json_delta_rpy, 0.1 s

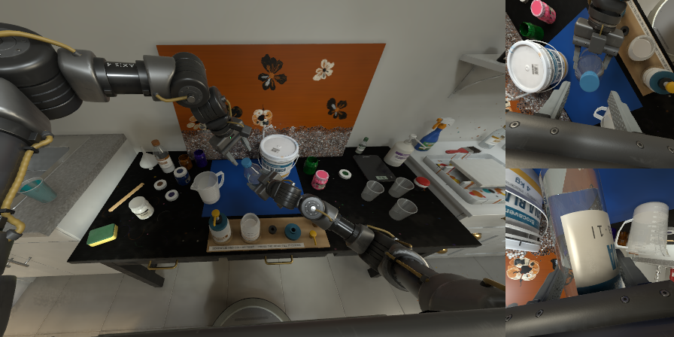R 608 -43 191, 77 45 -45, -62 70 -36, 71. L 574 14 361, 14 -35 -93, -64 68 -35, 60. Base. Head -3 46. Camera 131 -4 749, 69 -4 -72, -5 -100 0

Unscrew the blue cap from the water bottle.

{"right": {"grip": 0.62}, "left": {"position": {"x": 1.3, "y": -3.3, "z": -9.1}, "rotation": {"roll": 0.5, "pitch": -1.3, "yaw": -2.6}}}
